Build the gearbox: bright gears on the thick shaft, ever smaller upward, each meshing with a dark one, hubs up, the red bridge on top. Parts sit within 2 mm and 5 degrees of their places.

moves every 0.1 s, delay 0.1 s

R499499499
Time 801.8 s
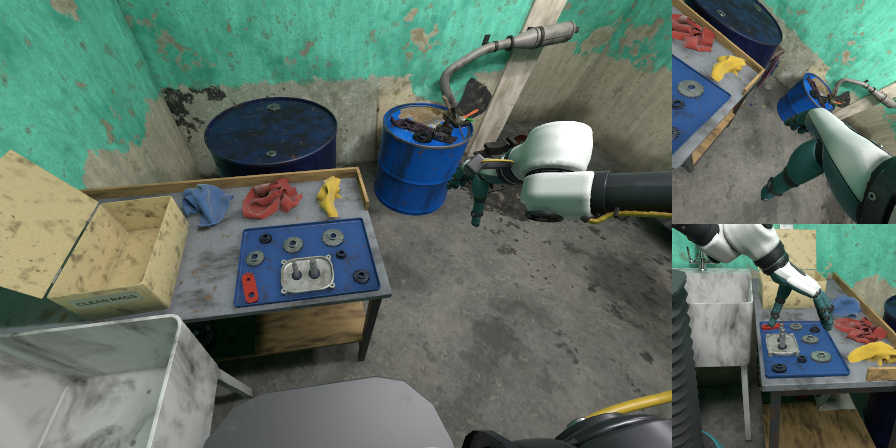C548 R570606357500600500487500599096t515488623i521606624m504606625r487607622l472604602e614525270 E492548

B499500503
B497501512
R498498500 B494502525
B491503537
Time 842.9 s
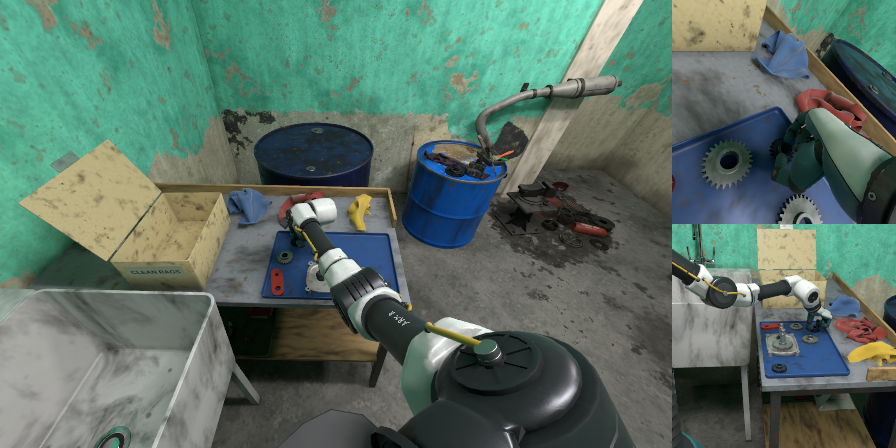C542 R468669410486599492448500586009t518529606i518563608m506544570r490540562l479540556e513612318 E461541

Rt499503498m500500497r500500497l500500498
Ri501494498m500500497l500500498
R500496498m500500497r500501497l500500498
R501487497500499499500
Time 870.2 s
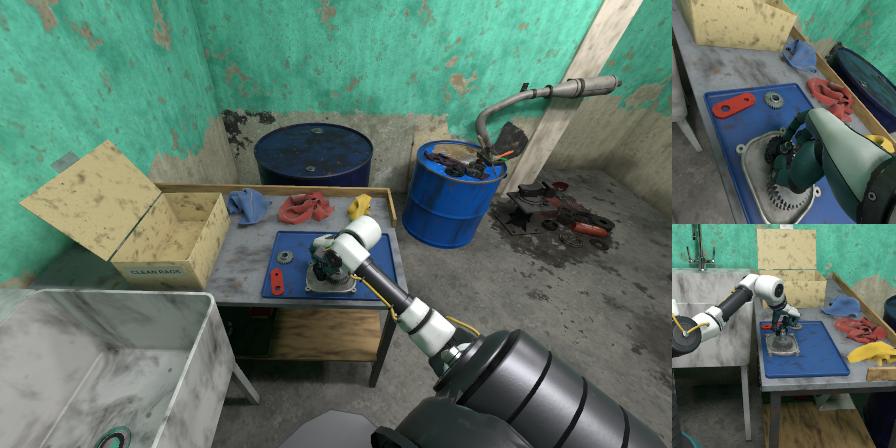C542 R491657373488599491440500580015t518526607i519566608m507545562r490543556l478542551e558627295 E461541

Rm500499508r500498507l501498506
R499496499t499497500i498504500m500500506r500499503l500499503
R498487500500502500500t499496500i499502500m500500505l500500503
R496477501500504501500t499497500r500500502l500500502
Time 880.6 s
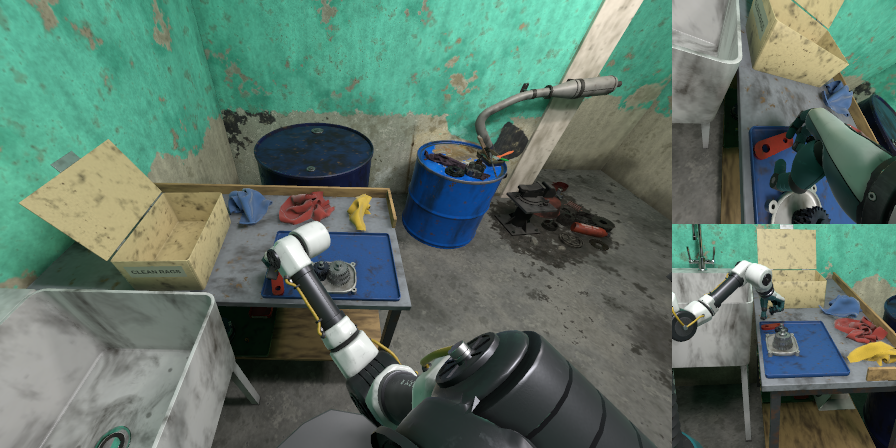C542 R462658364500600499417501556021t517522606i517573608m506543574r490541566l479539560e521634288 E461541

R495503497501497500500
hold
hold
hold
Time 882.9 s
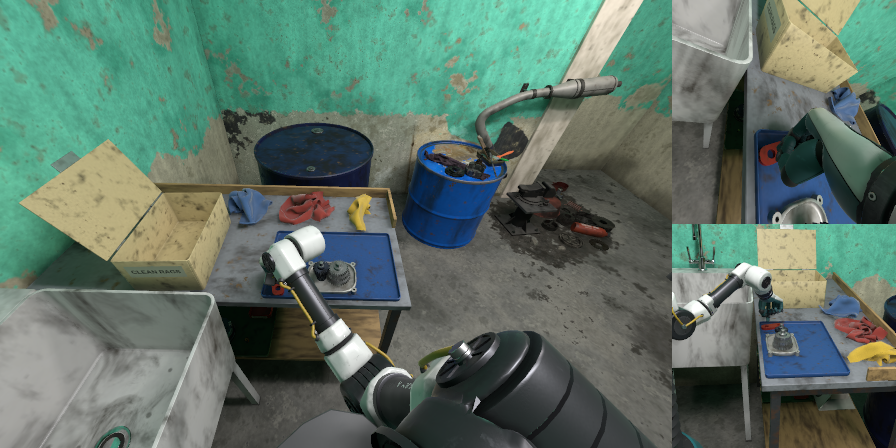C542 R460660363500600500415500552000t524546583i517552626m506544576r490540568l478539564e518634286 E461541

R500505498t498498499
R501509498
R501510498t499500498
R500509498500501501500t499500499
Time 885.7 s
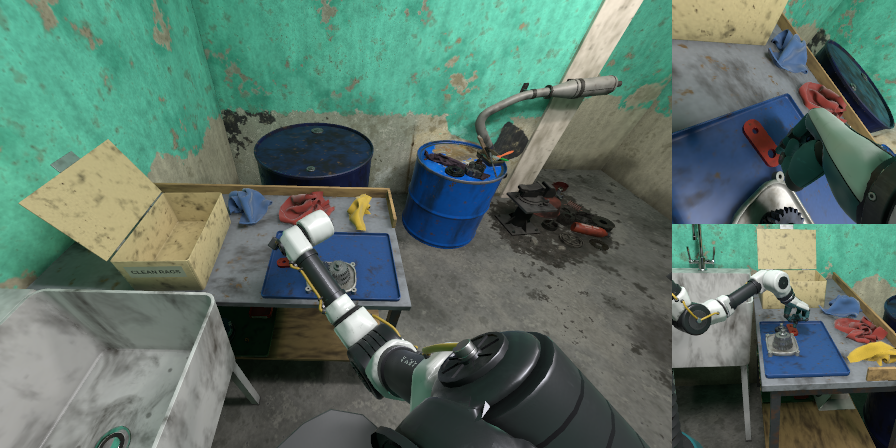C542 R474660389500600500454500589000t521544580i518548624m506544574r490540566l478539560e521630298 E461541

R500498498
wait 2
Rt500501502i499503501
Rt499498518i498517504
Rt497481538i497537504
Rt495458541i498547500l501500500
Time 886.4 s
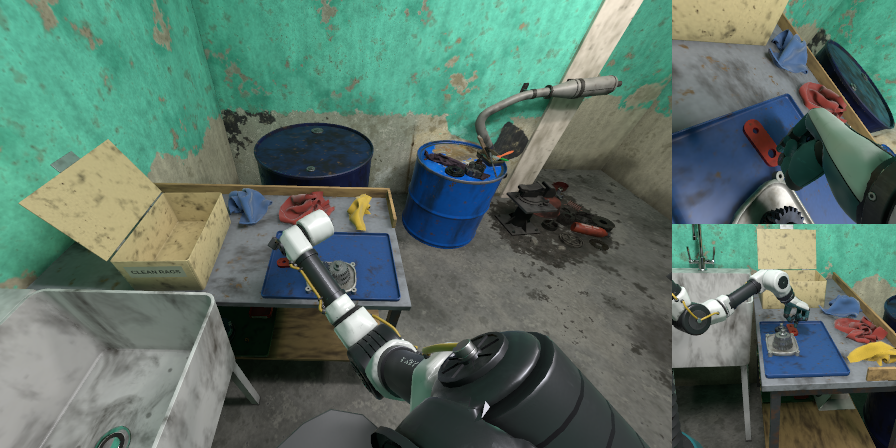C542 R474660388500600500454500589000t521544590i516557627m506544574r490540566l478539560e521630298 E461541

Rt495448526i499542496
Rt497462508
Rt499480498
Rt500492498i501505498
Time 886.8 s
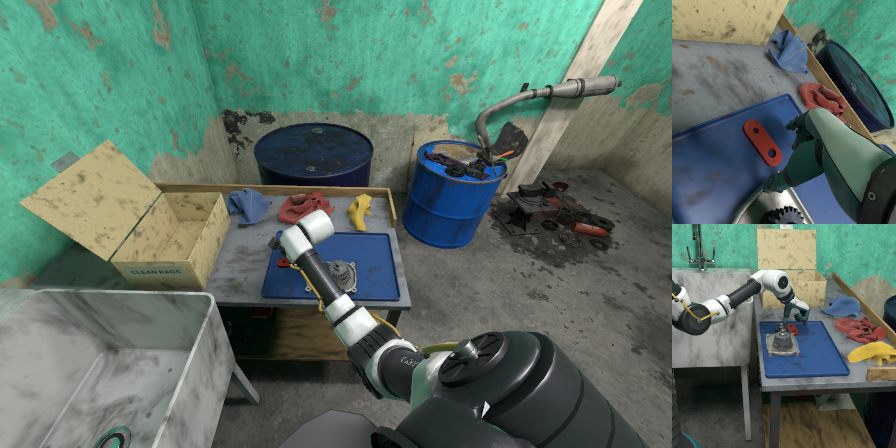C542 R474660388500600500454500589064t515494625i515602625m506544574r490540566l478538560e521630298 E461541

hold
hold
Ri500504499
hold
R498498499500503500500t500509501i500491500
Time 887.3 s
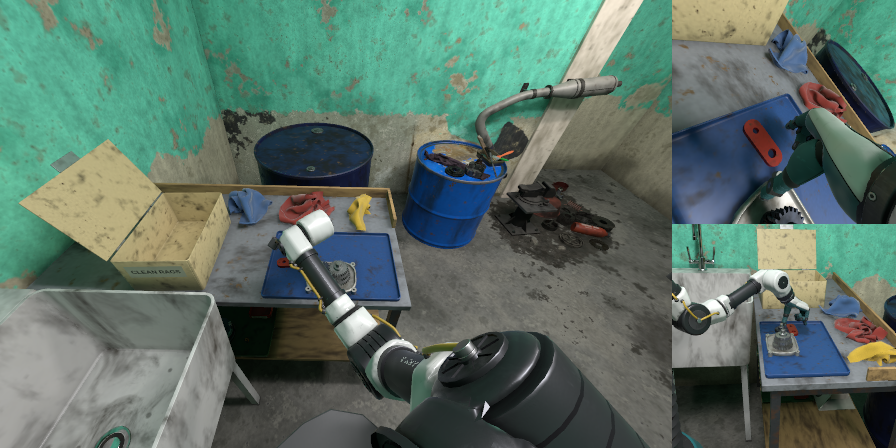C542 R474660388500600500454500589070t515488623i516602625m506544574r490540566l478538560e521630298 E461541

R494498498500510500500t500511501i500488501
R489499498500516500500t500498500i500503499
R487503497500520500500
R487506498501520500500i500511498
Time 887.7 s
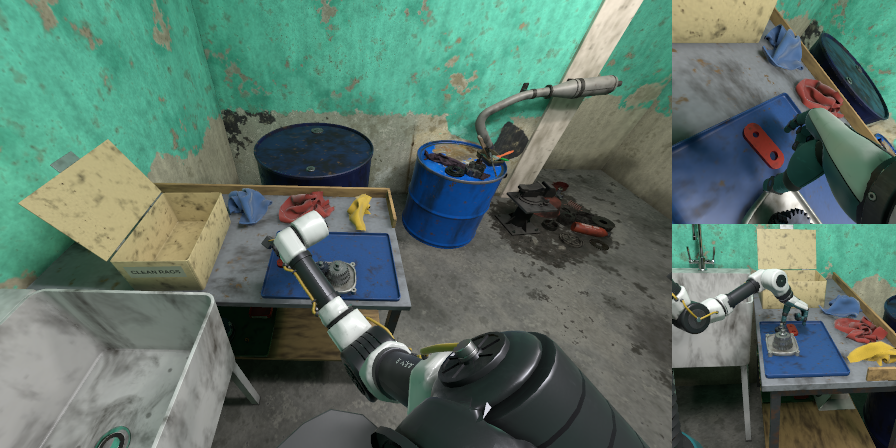C542 R472661388500600499464501593058t515496624i515595626m506544574r490540566l478538560e517630297 E461541

R490509498501519500500
R493509498500516500500
R497504498500510500500
hold
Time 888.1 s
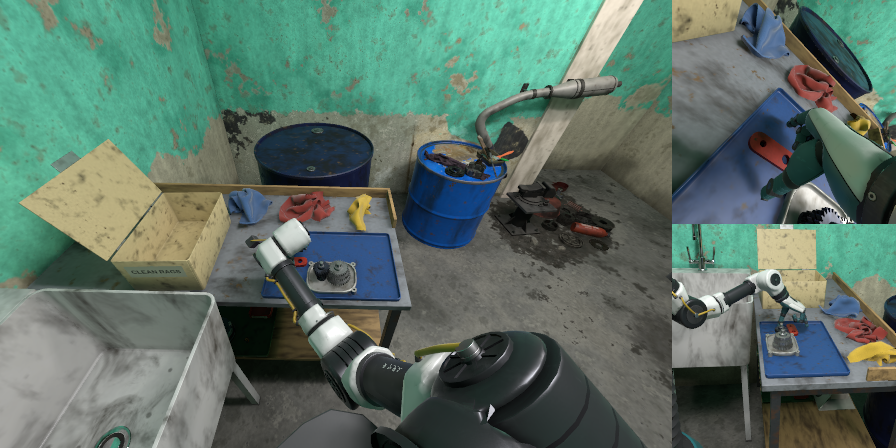C542 R468664388500600500490500599072t515488623i515606624m506544574r490540566l478538560e509629294 E461541

R500498499
Rt500514502i500485502
Rt500517500i500482498
Rt500515499i500484497
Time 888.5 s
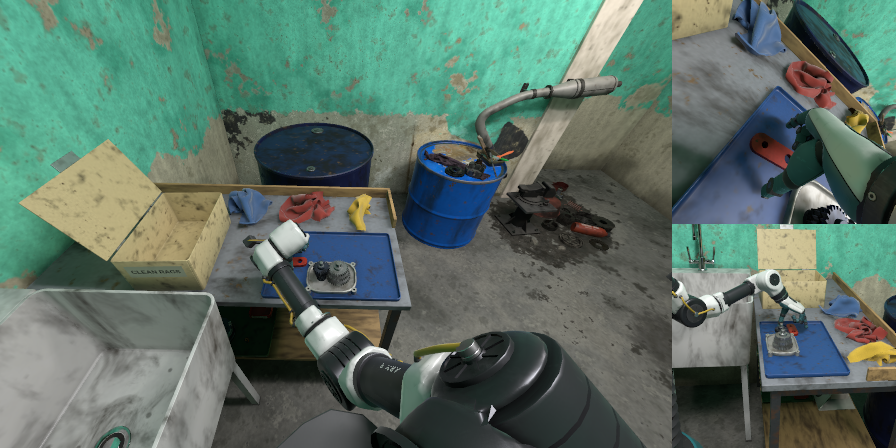C542 R467665388500600500493500600062t515494624i515598625m506544574r490540566l478538560e508629294 E461541

Rt500510493i500488486
Rt500511487i500489485
Rt501510485
Rt500504491
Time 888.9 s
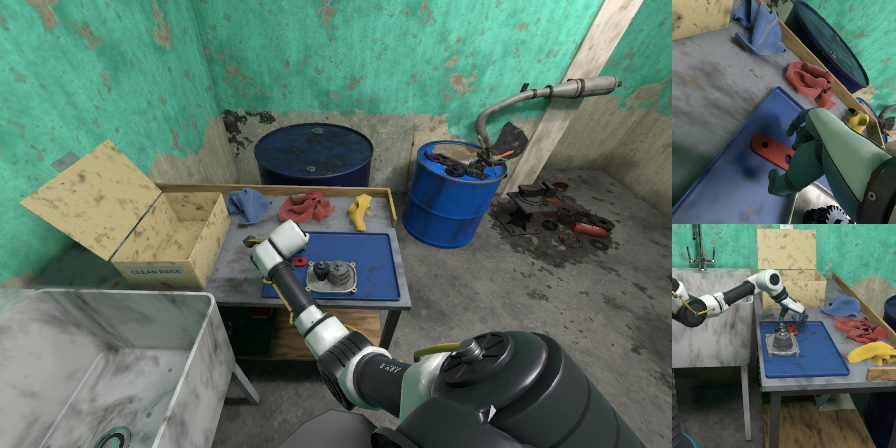C542 R467665388500600500493500600034t516512615i516578611m506544574r490540566l478538560e508629294 E461541

Rt500502495i500502500
Rt500503498i501498499m500500499r500500499l501501499
Rt500502498i500499499m501500500r501500500l501501500
Rt500503500i500497499r500500499
Rt500500499i499500500m500500501r500500501
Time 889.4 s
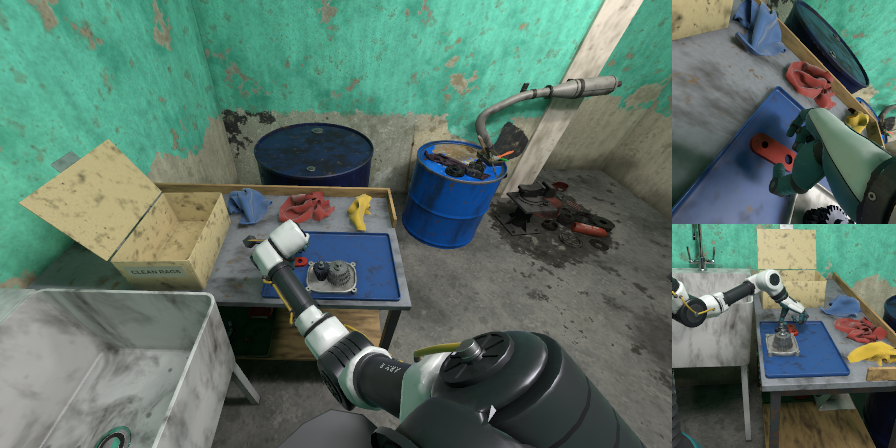C542 R467665388500600500493500600028t516517607i516576607m506544574r490540566l479539559e508629294 E461541

Rt500501499
Rt500500499i500501500
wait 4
R500507498
R500516498
R500517498
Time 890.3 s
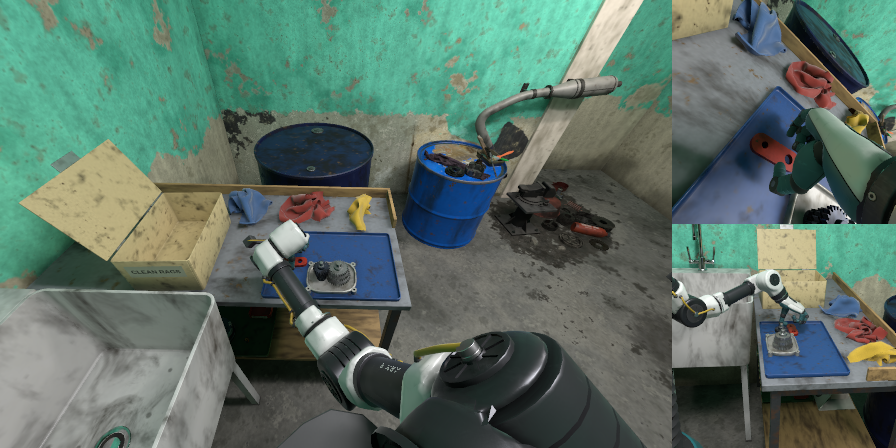C542 R467665388500600500493500600028t516518607i516576608m506544575r490540567l479539560e508629294 E461541

R500510499
R500504498
hold
hold
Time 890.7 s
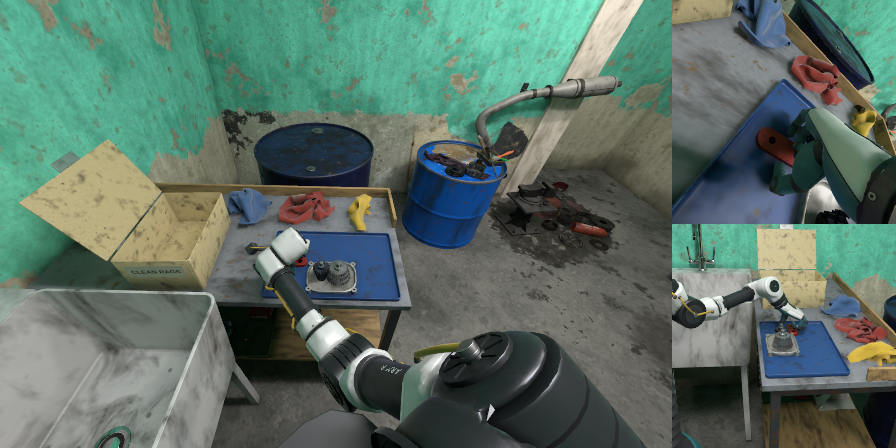C542 R468671388500600500493500600028t516518607i516576607m506544575r490540567l479539560e509629293 E461541

Rt501505500i501495500
hold
hold
Rt500502500i500495500
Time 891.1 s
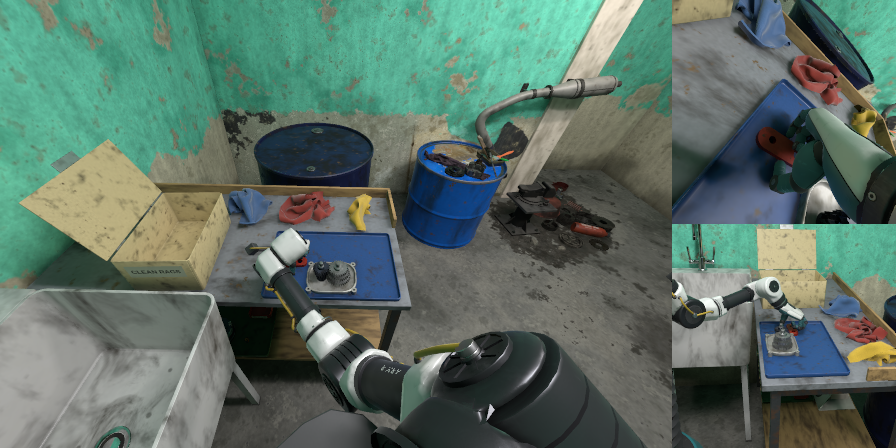C542 R467671388500600500493500600023t517521607i517573607m506544575r490540567l479539560e509629293 E461541

hold
Rt500501500i500495501
Rt500499500i500499500r500500499
Rt500503499i500496499m500500498r500500498l500500499
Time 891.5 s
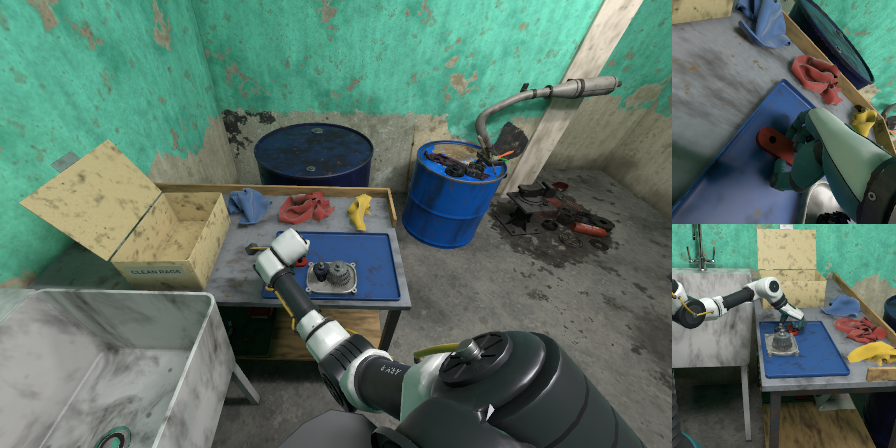C542 R467671388500600500493500600019t517522607i517570608m506544575r490540567l479539560e509629293 E461541

Rt500508497i501493496m500500497r500500497l500500497
Rt501511497i502491496m500500497r500500497
Rm500500497r500500497
Rt501511497i502489497m500500497r500500497l501501498
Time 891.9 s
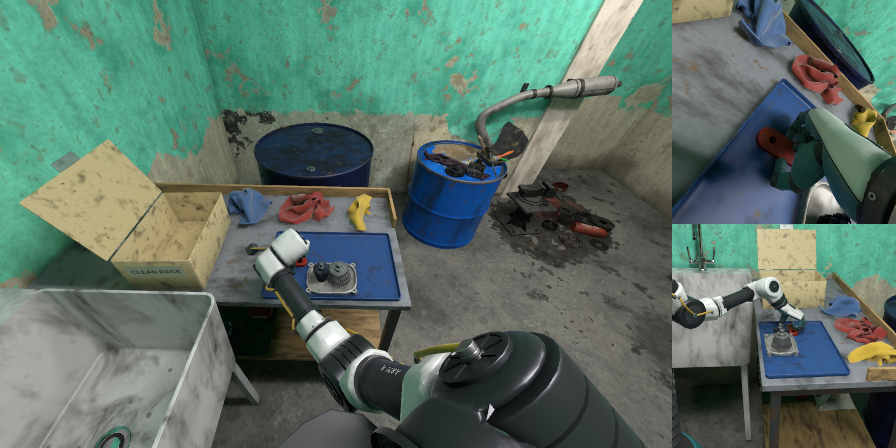C542 R468671387500600500493500600018t517523606i517568607m506544572r490540564l479539557e509629293 E461541

Ri501489496m500500497r500500497l501501498
Rm500500497r500500497l501501498
Rt501511496m500500497r500500497l500500498
hold
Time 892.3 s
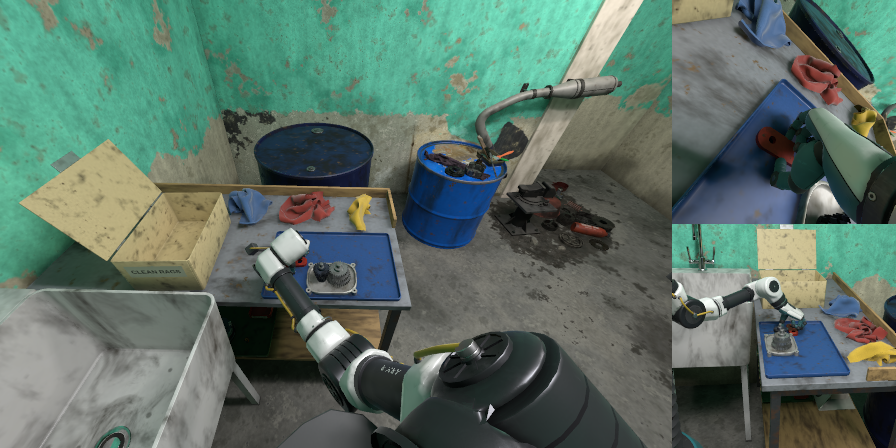C542 R467671388500600500493500600017t517524607i517568608m506544568r490540561l479540555e509629293 E461541

R500496499m500500497r500501497l500500498
R500492499
R501481499500501500500m500500497l500501498
R503468498
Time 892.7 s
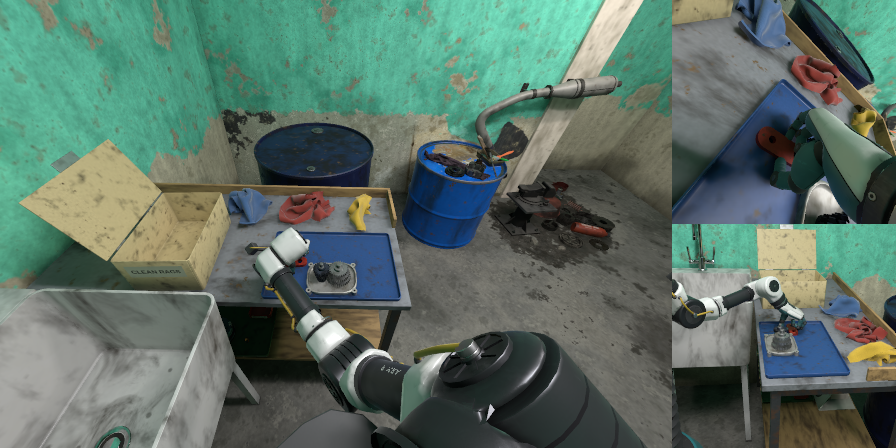C542 R468670387500600500493500600017t517524607i517568608m506544565r490541558l479540553e509629293 E461541

R511458494500502500500m500501498r500501499
R521455489500503500500
R532459483500503500500
R540467479500503500500r499501499
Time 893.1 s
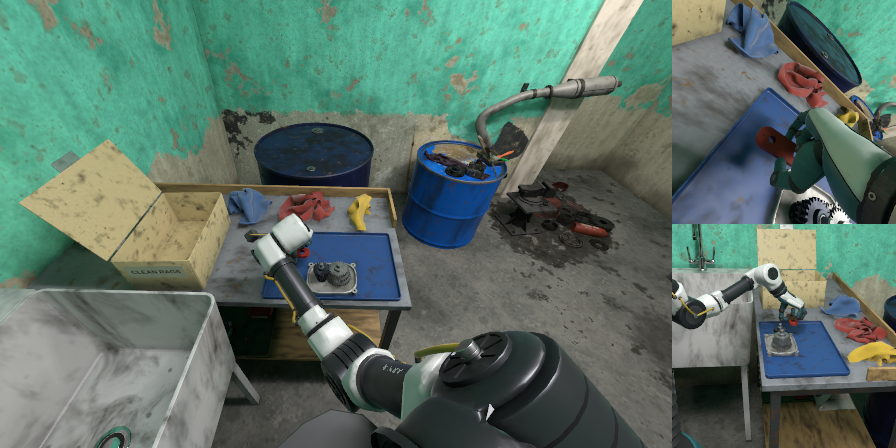C542 R472656386500600500496500600018t517524607i517568608m506545563r490542556l478541551e511630293 E461541

R547478476500503499500
R549488475499503499500
R543499478499503500500
R532507483
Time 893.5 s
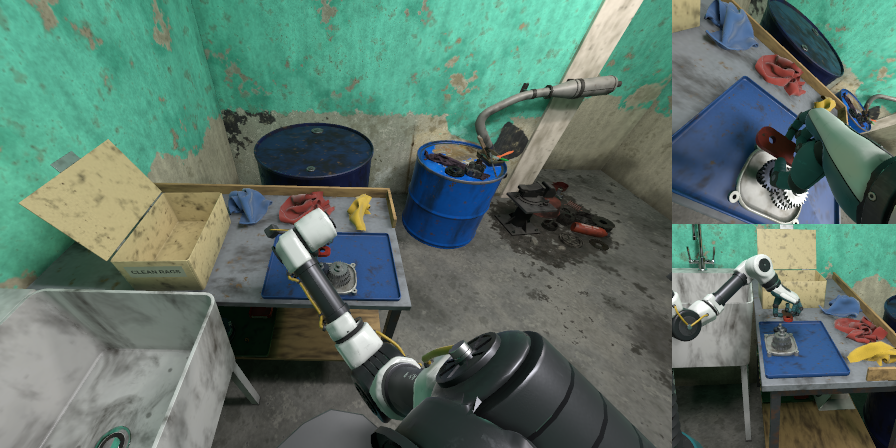C542 R489647377500600500500500600018t517524607i517568608m506545563r490543556l478541551e526634291 E461541

R518509489
R507505495
R501500499500500499500
hold
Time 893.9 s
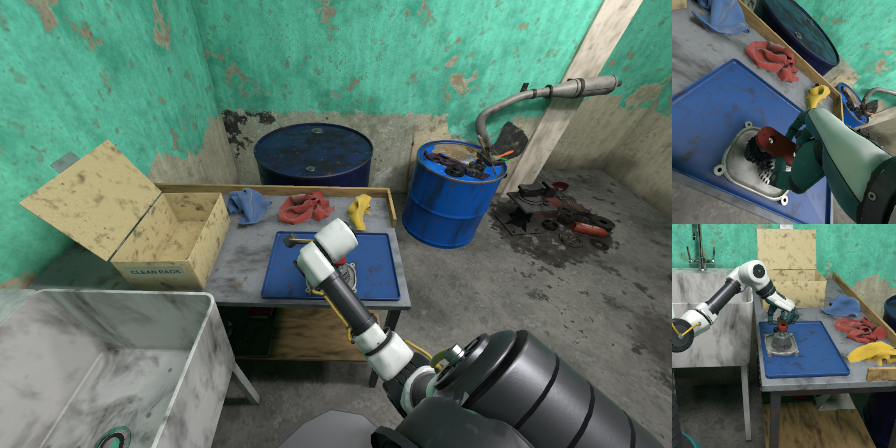C542 R497650373499600500501500600018t517524607i517568608m506545563r490543556l478541551e537635287 E461541

hold
hold
hold
hold
R500498496500499500500
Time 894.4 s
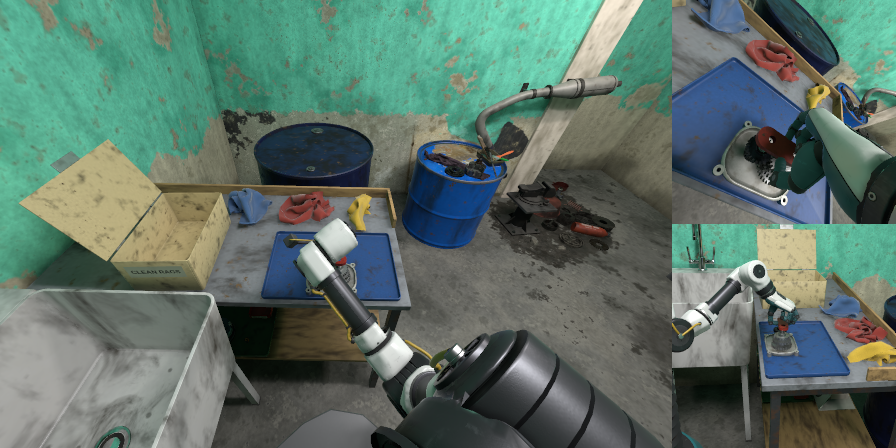C542 R498650373500600500501500600018t517524607i517568608m506545563r490543556l478541551e537635287 E461541

R501499494500498500500
hold
hold
hold
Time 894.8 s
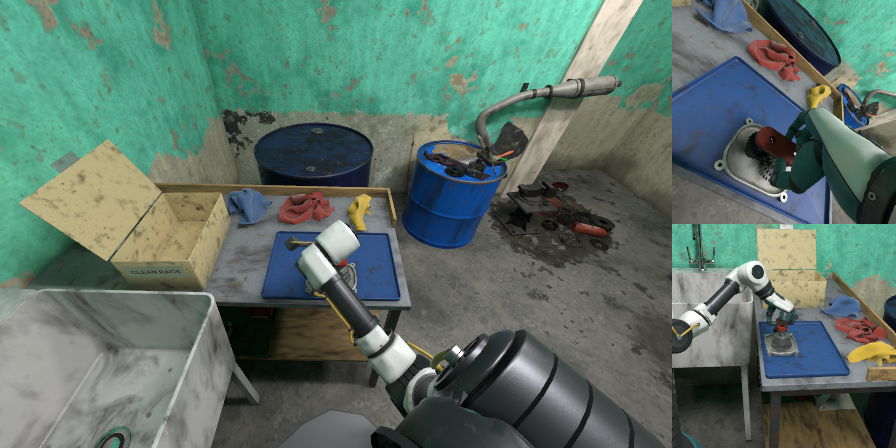C542 R498650372500600499500501600018t517524607i517568608m506545563r490543556l478541551e538635287 E461541

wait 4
R499499499501500500500
R499500499
R499503499
R500505499
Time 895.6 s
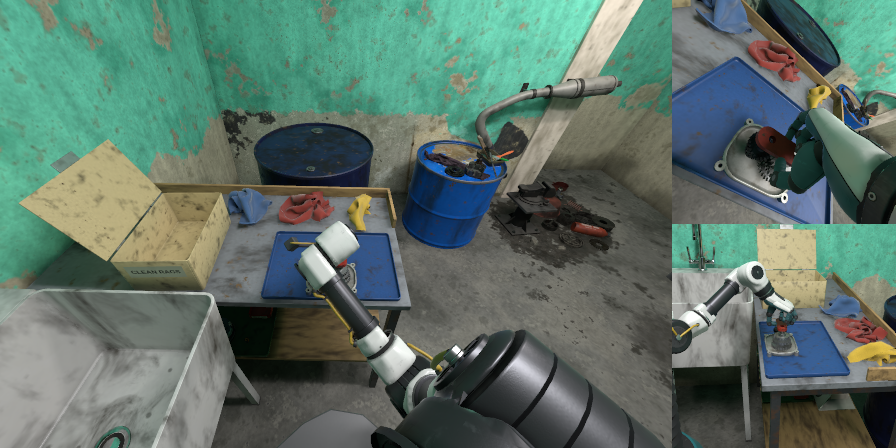C542 R498651372500600500500500600018t517524607i517568608m506545563r490543556l478541551e538635286 E461541

R500505499
R500504499
hold
hold
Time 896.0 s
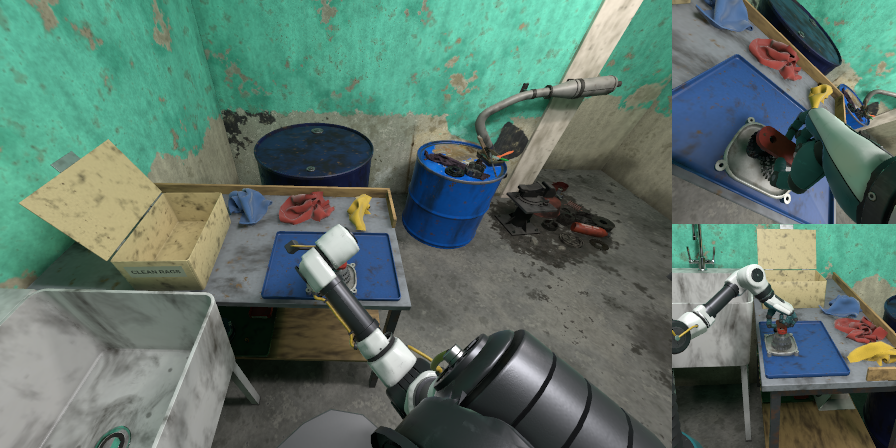C542 R498653372500600500500500600018t517524607i517568608m506545563r490543556l478541551e539636285 E461541

hold
hold
R499501499
R499503499
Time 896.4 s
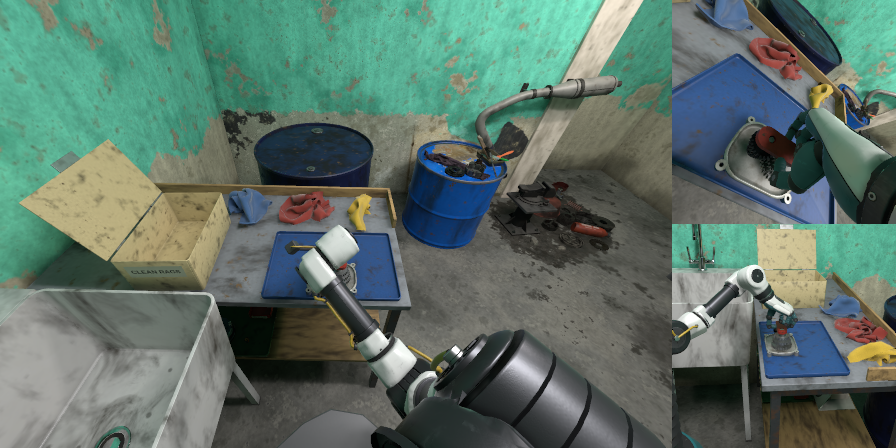C542 R498653372500600500500500600018t517524607i517568608m506545563r490543556l478541551e539636285 E461541

R500503499
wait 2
Rt500508497i502491496
Rt500503499i501497499
Rt500499500i500501500
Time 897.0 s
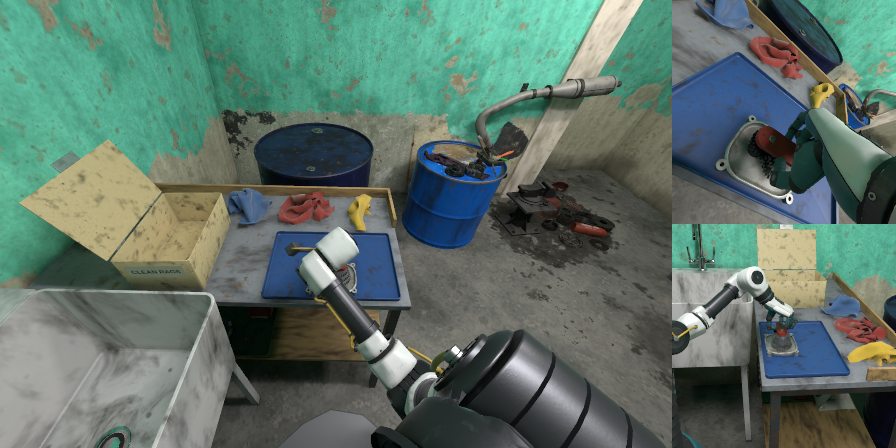C542 R498655372500600500500500600018t517524607i517568608m506545563r490543556l478541551e539636285 E461541

Rt499496500i499503500
Rt499494500i499505500
Rt498494500i499506500m500499505r500500503l500499502
Rt499497500m500499506r500499504l501498505
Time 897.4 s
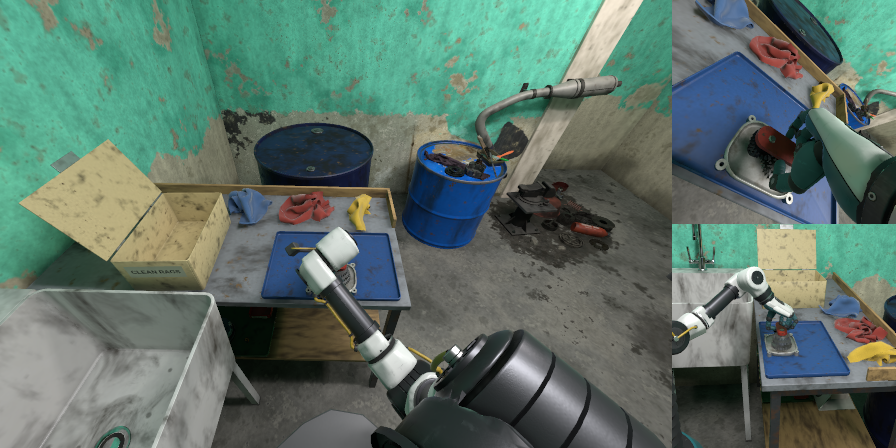C542 R498655372500600500500500600024t517519607i517572608m506545563r490543556l478541551e539636284 E461541

Rt499500500i500502500m500500506r500498507l500499504
R499497499t500501500m500500506r500499504
R499489499m500500506r500501504l500500502
R502479500t500495503i499505504r500500502
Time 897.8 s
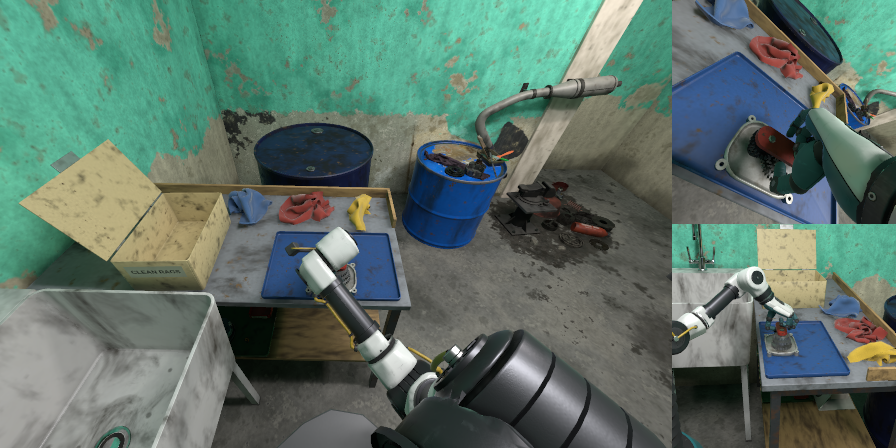C542 R498654372500600500500500600027t516518607i516576608m506544571r490541562l478540556e539636284 E461541

R514469503t500491511i499514516r500500502
R527466506t500482517i499528516l501500502
R535468507t498476513i500524510r500500502
R537472508t499479506
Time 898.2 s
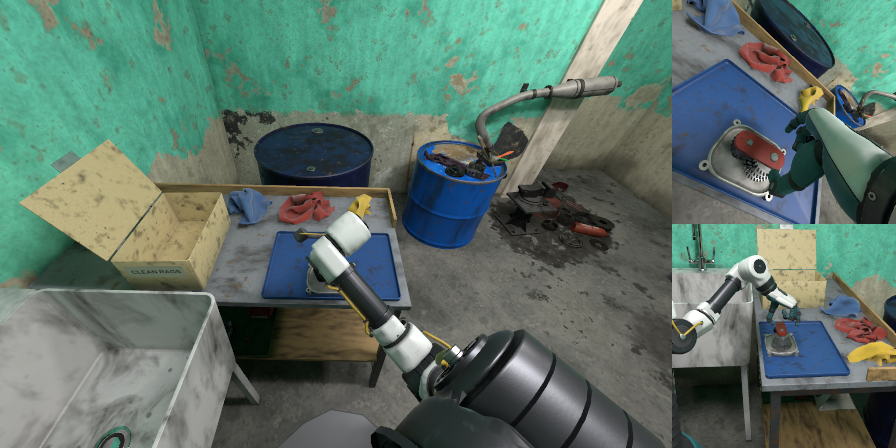C542 R505643374500600500500500600051t516505621i515598625m506544574r490541564l478540558e546633291 E461541

R535476507t501488500r500499501l500500501
R531482506t501495499i500501500
R523488504l500499501
R512494502
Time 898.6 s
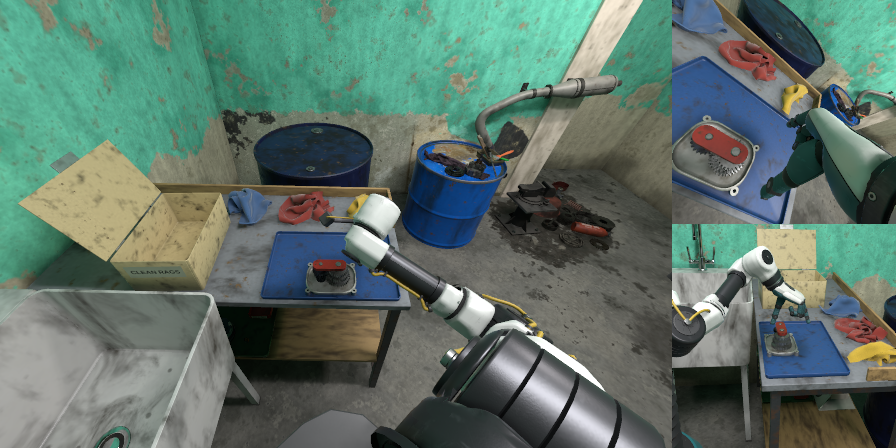C542 R518635377500600500500500600071t516488623i515606624m506544574r490540566l478540559e574615301 E461541

R503497501
hold
hold
hold
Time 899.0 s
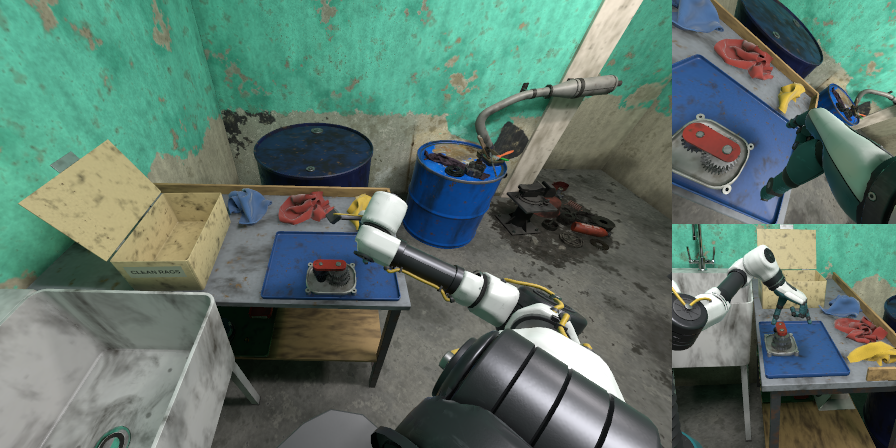C542 R521635377500600500500500600071t515488623i515604624m506544574r490540566l478539560e583605303 E461541

hold
hold
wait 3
R497499500
hold
